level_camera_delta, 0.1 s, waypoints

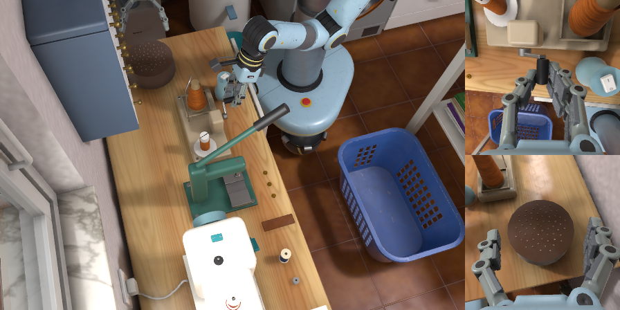R -233 1032 931, 7 59 -80, -99 -4 -11, 104. L 25 1067 718, -26 94 -21, -29 13 95, 14. Camera 1161, 2 89 46, 100 -2 0

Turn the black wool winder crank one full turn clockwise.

R500501501500500500500 L500540505501501501494
